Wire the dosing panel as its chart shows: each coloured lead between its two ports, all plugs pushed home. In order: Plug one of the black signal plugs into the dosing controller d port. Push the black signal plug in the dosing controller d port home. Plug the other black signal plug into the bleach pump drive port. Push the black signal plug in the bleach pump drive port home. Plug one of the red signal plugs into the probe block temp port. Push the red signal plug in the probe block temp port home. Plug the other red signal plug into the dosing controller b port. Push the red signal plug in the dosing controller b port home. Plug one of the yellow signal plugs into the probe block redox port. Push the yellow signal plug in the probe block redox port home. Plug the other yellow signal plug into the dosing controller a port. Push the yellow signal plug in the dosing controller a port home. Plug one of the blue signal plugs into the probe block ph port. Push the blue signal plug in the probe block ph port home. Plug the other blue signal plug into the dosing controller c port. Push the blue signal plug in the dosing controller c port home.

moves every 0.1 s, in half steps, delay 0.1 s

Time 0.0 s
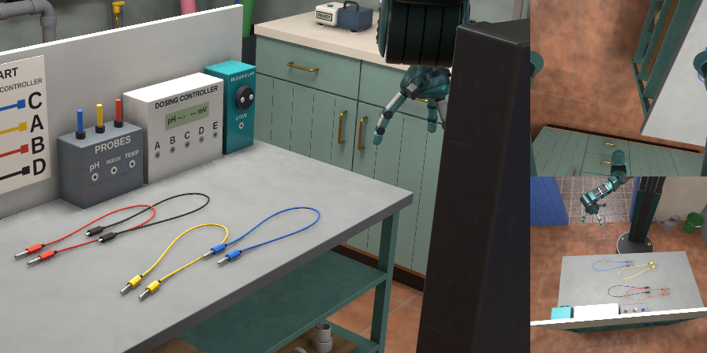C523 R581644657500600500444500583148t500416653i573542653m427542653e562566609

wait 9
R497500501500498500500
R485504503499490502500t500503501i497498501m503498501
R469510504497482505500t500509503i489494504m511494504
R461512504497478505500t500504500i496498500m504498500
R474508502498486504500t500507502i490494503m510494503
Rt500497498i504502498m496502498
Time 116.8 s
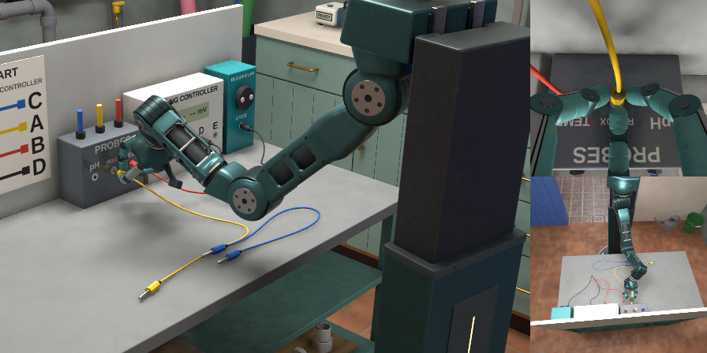C523 R430688705442566547420463453015t500481652i515509653m490506649e502671641

R514516490518504521500t500496501m491505503
R511512490513502518500t500498501
Rm496502501
R501502498502500504500
hold
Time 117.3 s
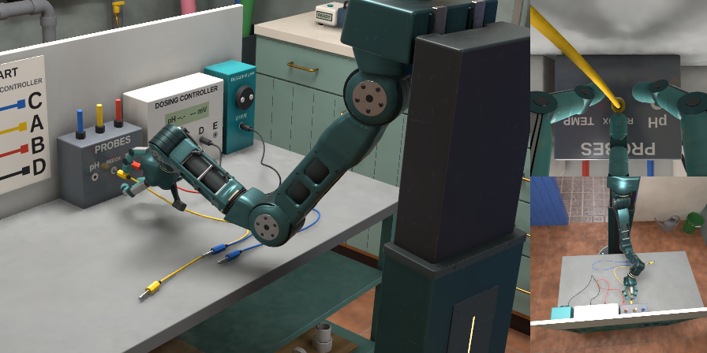C523 R433691702434551555425457450031t500476653i521512653m480511652e512680634

R500502500t500503500i497498500m502499500
Rt500505500i495497500m504498500
Rt500505500
Rt500505500i495497500m504498500
Rt500505500i495497500m504498500
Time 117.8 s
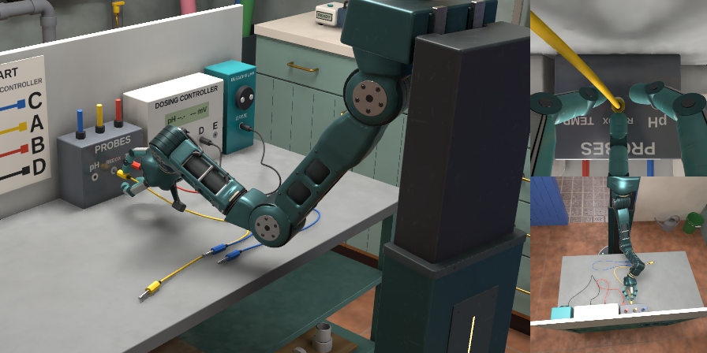C523 R433691703434550556425456450026t500479653i518511653m481511652e512680634

Rt500505500i495497500m501500500
Rt500505500i495497500
Rt500505500i495497500
Rt500505500i495497500
Rt500505500i494497500
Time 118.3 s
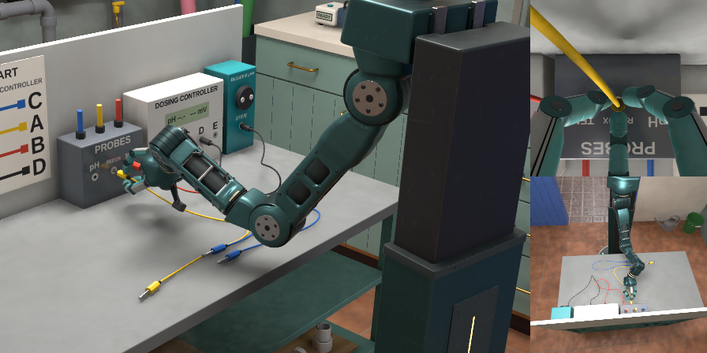C523 R433691703434550556425456450013t500488653i511506653m483510653e512680634

Rt500505500i494497500
Rt500502499i496498498m503498499
Rt500508495i489494493m511494495
Rt500511494i486492490m515491493
hold
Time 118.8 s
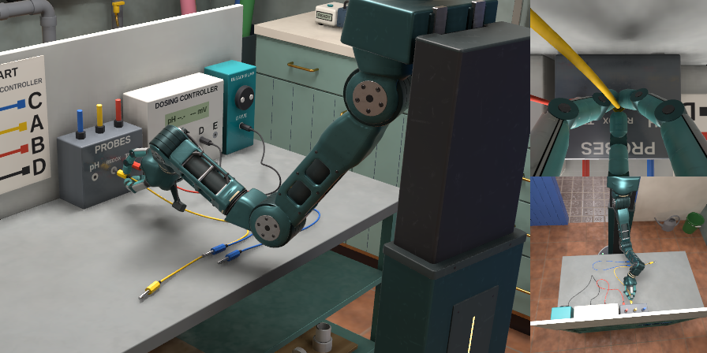C523 R433691703434550556425456450007t500492653i506504653m483510652e512680634

R498500503
R494502506
R490502508t500511494i486492491m515491493
R488504511t500512494i484491490m516490492
R487504513t500514492i483490488m518490490
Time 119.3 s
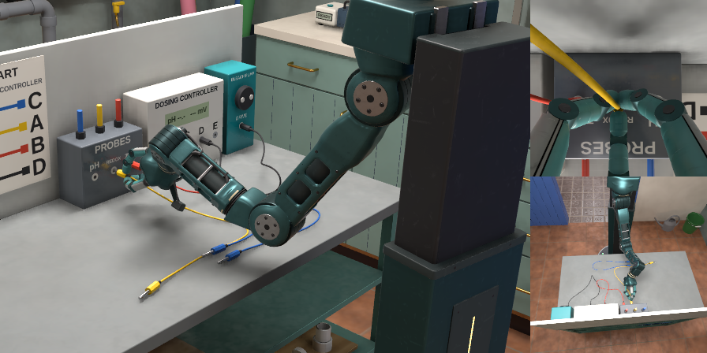C523 R432690703433550556425456450006t500493652i506503653m484509652e512679634

R488504511
R486504510
R484506514
R482506517
R482506517
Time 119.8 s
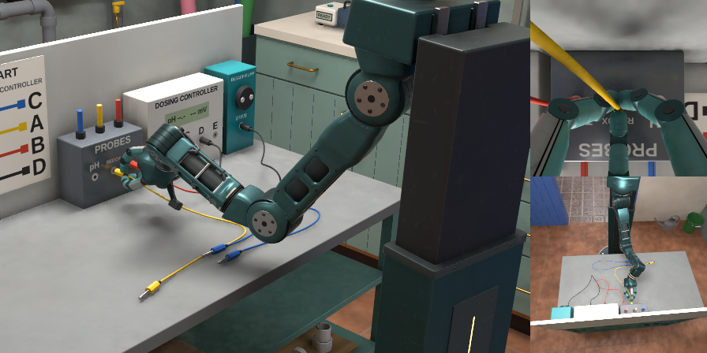C523 R431690704433549556425456450005t500493652i506503653m484509652e510678635

R483506515
R484504514
R485504512
hold
hold
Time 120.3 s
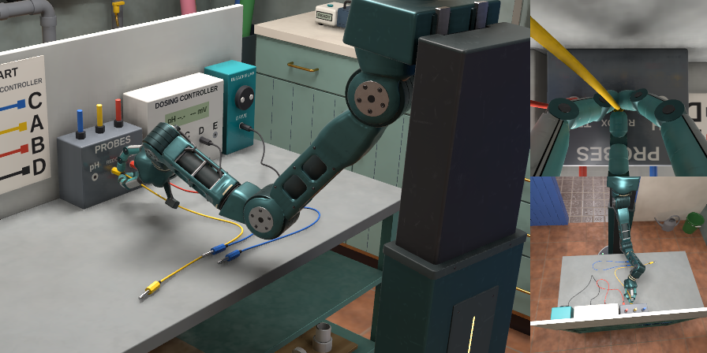C523 R429690706433549556425456450005t500493652i506503653m484509652e509677637

R491502506t500513493m517490492
R496500502t500509495i488493492m515492494
R499498502t500497498i501501497m506497498
R500498500t500495500i505503500m505497500
R501494498t500489500i510506500m499500500
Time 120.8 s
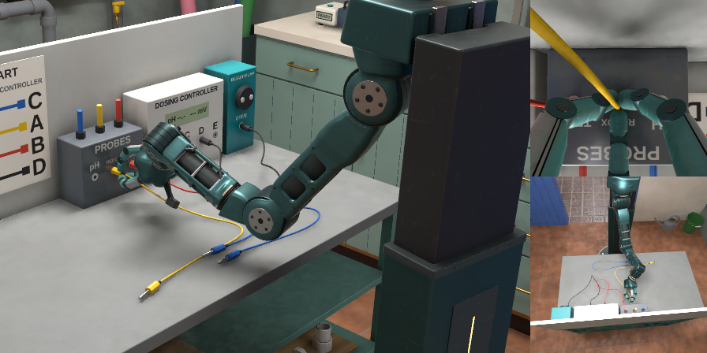C523 R429690706433549556425456450006t500491652i507504652m484509652e509677636

R505488496t500484500i516509500m493504500
R511472490t500488500i512507500m491505500
R518452483501498498500t500494500i506504500m495503500
R530440467500492496500t500500501
R540438452500484496500i499499500m501499500
